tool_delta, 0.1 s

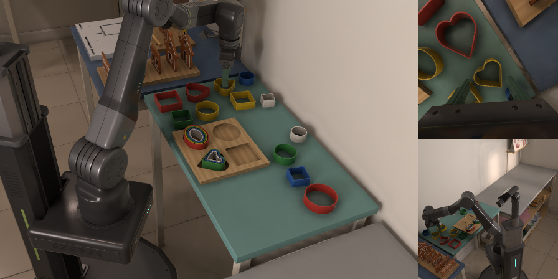R 94 817 1340, 0 100 0, 14 0 99, 78. Base. Camera 877, 3 64 77, 100 -4 0

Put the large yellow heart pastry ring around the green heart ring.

R500499508
